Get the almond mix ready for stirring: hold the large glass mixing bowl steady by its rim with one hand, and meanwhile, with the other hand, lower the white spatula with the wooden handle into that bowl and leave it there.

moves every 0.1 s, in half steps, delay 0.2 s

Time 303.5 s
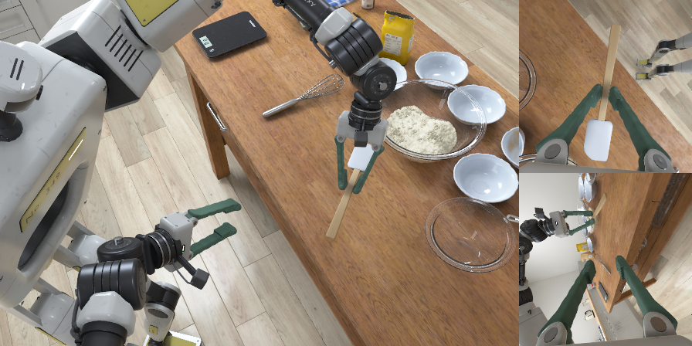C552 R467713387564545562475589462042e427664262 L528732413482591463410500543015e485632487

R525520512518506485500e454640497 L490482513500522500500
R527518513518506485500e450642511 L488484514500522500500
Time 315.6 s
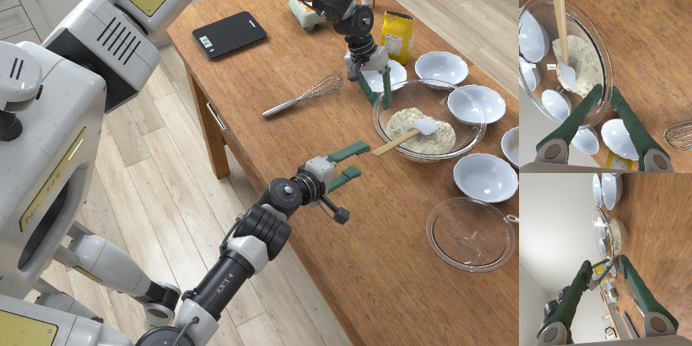C552 R536724427570533563475594478055e441700310 L560746488533592479423539550013e469638520

R494488494 L500498500501500503540
hold
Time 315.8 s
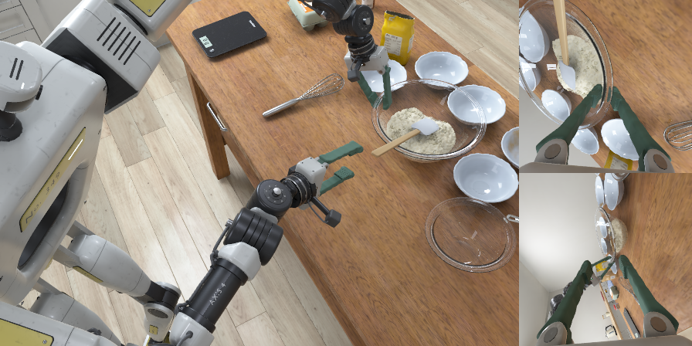C552 R530717422570533563476594478055e440699305 L560746488533592479423539550015e469638520

L502500501
hold
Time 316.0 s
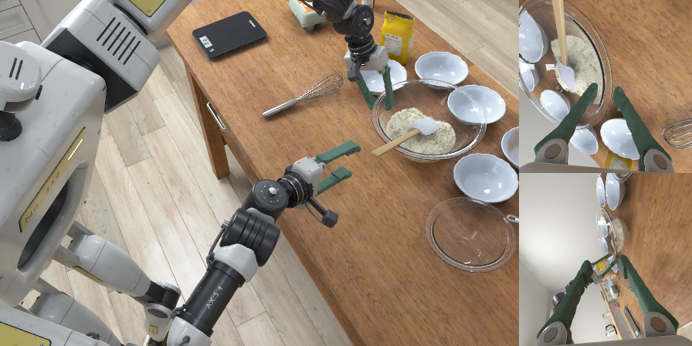C552 R529716421570533563476594478055e440699303 L560746488532593479422538550039e470638520

hold
L494484503
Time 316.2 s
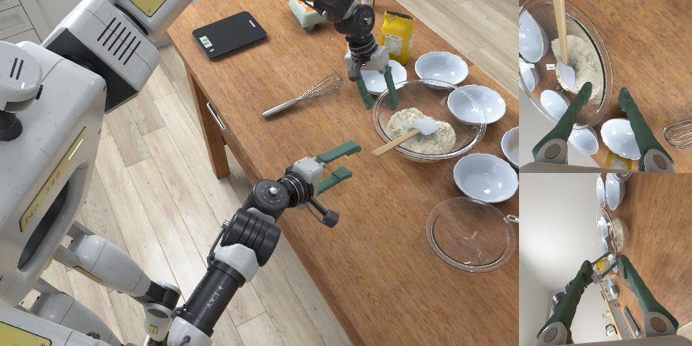C552 R529716421570533563475594478055e440699303 L560746488532593479422538550055e470638520

L487462506
L481438512
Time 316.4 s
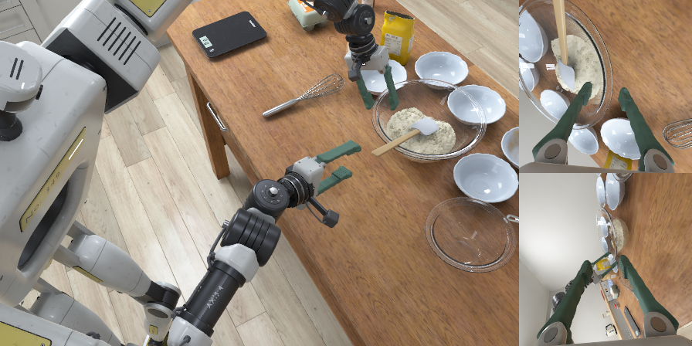C552 R529716421570533563476594478055e440699303 L560746488531593479422538550055e470638519

L475420516
L472412516
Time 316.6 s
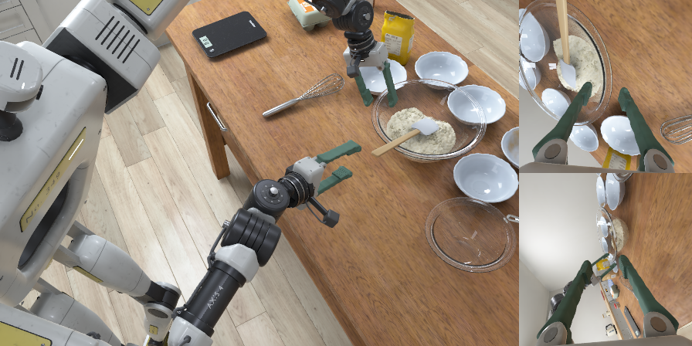C552 R530716421570533563476594478055e440699304 L559742489532593479422538550055e468636521

L475410516
L479422513
